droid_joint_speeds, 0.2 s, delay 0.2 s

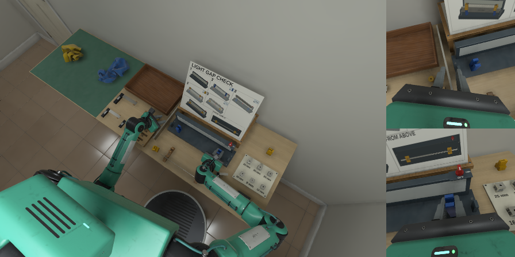R joints 32 37 -83 106 -22 -78 -82, 540 -169 935, 83 -16 -53, -18 -98 1, 20. L joints 0 7 -3 110 17 -68 150, 582 214 986, 64 -23 -73, -51 -84 -20, 27. Torso joints 867. Base. Camera 220 -218 2022, 33 21 -92, 40 -91 -6

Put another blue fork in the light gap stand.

[0.00, -0.01, 0.00, -0.01, 0.00, 0.00, 0.00, 1.00, 0.11, -0.50, 0.35, -0.14, -0.33, 0.10, 0.14, 0.78, 0.002, 0.000, 0.000, 0.00]
